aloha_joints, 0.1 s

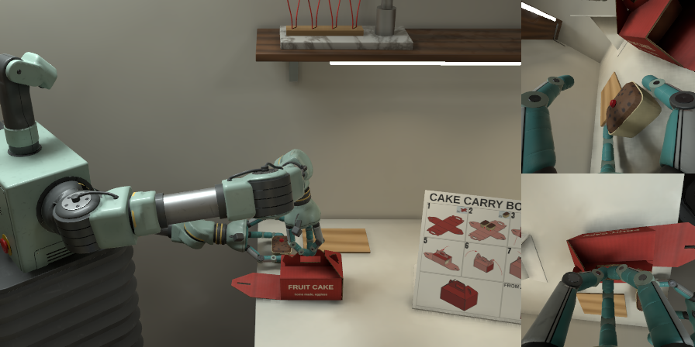R joints 100 37 -115 84 -117 87 102, 595 -287 125, 12 -15 -98, -16 97 -17, 0, tips 0 -6 145, 7 2 144, -9 5 145. L joints 36 7 -60 74 -44 -14 145, 634 -126 62, 77 -64 -7, -58 -64 -50, 110, tips 0 63 147, 54 -31 147, -55 -32 147. Torso joints 437. Base. Camera -366 -1282 1102, 55 68 -48, 78 -63 0
[0.624, 0.122, -1.047, 1.283, -0.761, -0.251, 2.533, 0.77, 0.000, 0.063, 0.147, 0.054, -0.031, 0.147, -0.055, -0.032, 0.147, 1.743, 0.638, -2.015, 1.464, -2.041, 1.510, 1.785, 0.00, 0.000, -0.006, 0.145, 0.007, 0.002, 0.144, -0.009, 0.005, 0.145, 0.437, 0.000, 0.000, 0.000]

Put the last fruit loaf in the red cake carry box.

[0.617, 0.109, -1.024, 1.254, -0.797, -0.212, 2.531, 0.74, 0.000, 0.061, 0.147, 0.053, -0.030, 0.147, -0.054, -0.031, 0.147, 1.744, 0.638, -2.015, 1.467, -2.043, 1.511, 1.788, 0.04, 0.000, 0.009, 0.137, -0.010, -0.006, 0.133, 0.009, -0.008, 0.132, 0.437, 0.000, 0.000, 0.000]
